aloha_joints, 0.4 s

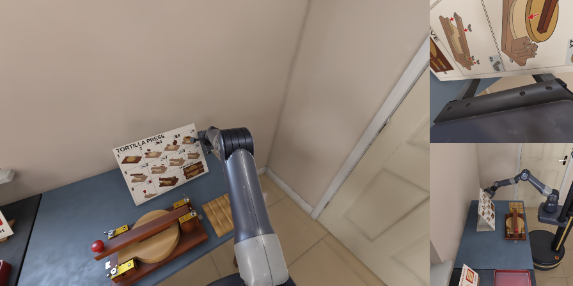R joints 3 65 49 30 29 48, 814 17 931, 63 21 -74, 71 23 67, 105. Torso joints 527. Base. Camera 26 132 1566, 76 -20 -61, -25 -97 0
[0.049, 1.136, 0.857, 0.520, 0.508, 0.831, 0.96, 0.527, 0.000, 0.000, 0.000]

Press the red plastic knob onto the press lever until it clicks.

[-0.055, 1.074, 0.985, 0.459, 0.407, 0.948, 0.96, 0.527, 0.000, 0.000, 0.000]
